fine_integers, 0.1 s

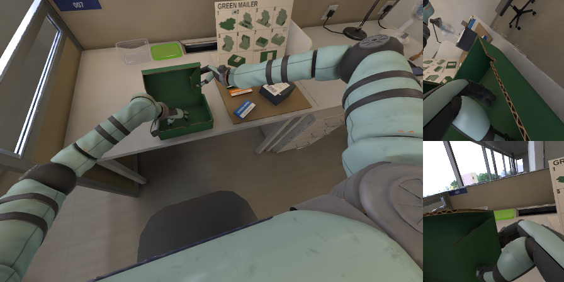R 623 -116 145, 10 84 -53, 99 -11 0, 34, tips 13 17 104, 18 64 105, 4 64 105. L 534 -3 15, 21 2 -98, -19 98 -2, 64, tips 11 -1 105, 17 -78 106, 3 -76 105. Base. Head -16 53. Camera 149 -21 552, 42 -17 -89, -28 -96 5
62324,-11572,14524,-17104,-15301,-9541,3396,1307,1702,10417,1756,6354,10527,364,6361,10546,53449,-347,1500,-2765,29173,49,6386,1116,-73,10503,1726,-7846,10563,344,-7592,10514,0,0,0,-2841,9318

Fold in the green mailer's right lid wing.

61297,-15681,14556,-17220,-15722,-9463,3310,1245,1815,10424,1752,6396,10537,367,6297,10545,53545,-259,695,-2769,29200,12,4967,1318,-324,10504,1735,-7610,10584,345,-7804,10550,8,7,-1,-2838,9312
